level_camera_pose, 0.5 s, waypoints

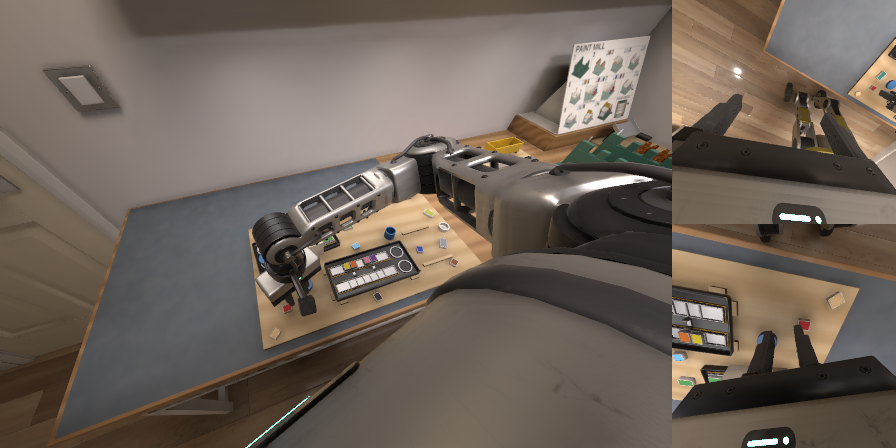R -85 477 198, 1 100 0, -73 1 -68, 28. L -394 213 -31, 0 100 0, 83 0 56, 110. Base. Head -34 50. Camera 534, 0 77 64, 100 0 0
R479619300501600500427501432028 L401553242500600500583500556110 B500500500 E500500

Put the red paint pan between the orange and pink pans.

R473621296500600500408500460028 L402553242
